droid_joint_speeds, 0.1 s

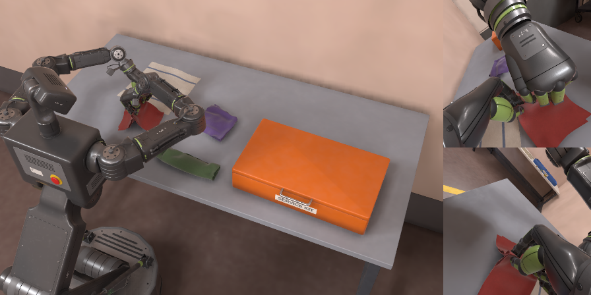R joints 91 31 -93 97 109 -54 -37, 446 -4 82, 5 1 -100, -10 100 1, 1, tips 14 32 124, 20 48 125, 4 48 126, -13 47 122, -28 49 109. L joints 89 19 -91 66 121 -64 -44, 533 -2 82, -14 -3 -99, -8 100 -1, 0, tips 15 -39 125, 22 -51 126, 3 -52 125, -12 -47 121, -27 -48 109. Torso joints 332. Base. Camera -788 -1031 1562, 60 30 -74, 42 -91 -2

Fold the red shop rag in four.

[0.30, 0.00, 0.18, -0.01, 0.23, -0.29, 0.11, 1.00, 0.000, 0.000, 0.000, 0.000, 0.000, 0.000, 0.000, 0.000, 0.000, 0.000, 0.000, 0.000, 0.000, 0.000, 0.000, 0.24, 0.01, 0.18, 0.02, 0.02, -0.28, 0.21, 1.00, 0.000, 0.000, 0.000, 0.000, 0.000, 0.000, 0.000, 0.000, 0.000, 0.000, 0.000, 0.000, 0.000, 0.000, 0.000, -0.058, 0.000, 0.000, 0.00]
